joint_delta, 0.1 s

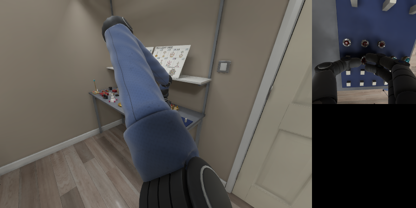R joints 136 32 100 101 41 35 -28, 269 -931 773, -9 4 -100, -89 44 10, 9, tips 0 -19 158, 15 12 160, -15 13 160. Torso joints 432. Base. Head -72 22. Camera 82 -96 1284, 28 -88 -39, -95 -31 0

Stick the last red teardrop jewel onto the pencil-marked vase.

R500500500500500500500497t500502500i500499500m500498499 B500500500 E500500
